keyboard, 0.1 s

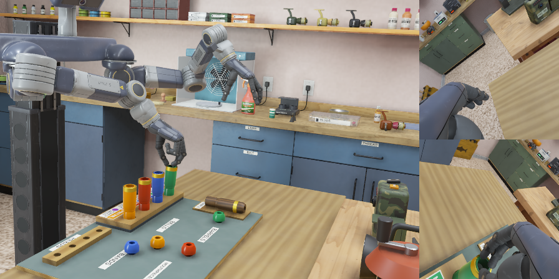R -100 373 1336, 3 100 0, 99 -3 11, 9, tips 15 37 123, 24 64 126, 6 57 123, -10 40 63, -21 39 57. L 118 196 1551, -1 100 0, -95 -1 32, 96, tips 15 12 123, 21 -106 124, 4 -106 125, -13 -107 122, -28 -104 102. Base. Camera 511, 1 22 98, 100 -6 0

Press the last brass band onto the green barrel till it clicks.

R> x1 thumb -1 -6 2 index 0 3 1 middle 0 3 1 ring 0 0 -1
